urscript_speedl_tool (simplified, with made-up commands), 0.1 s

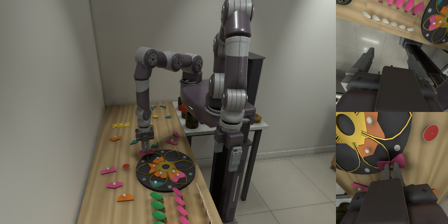R -124 706 952, 0 100 0, -98 0 -22, 12. L 202 477 591, 0 100 0, -25 0 97, 94. Base. Camera 1574, 0 45 89, 100 0 0

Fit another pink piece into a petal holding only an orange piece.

right: speedl(in_tool([0.074, -0.114, -0.004, 0.02, 0.00, -0.73]), a=5)
right: rq_move(234)
left: speedl(in_tool([-0.003, -0.001, 0.000, 0.00, 0.00, 0.00]), a=5)
left: rq_move(0)
set_base([0.000, 0.000, 0.00])
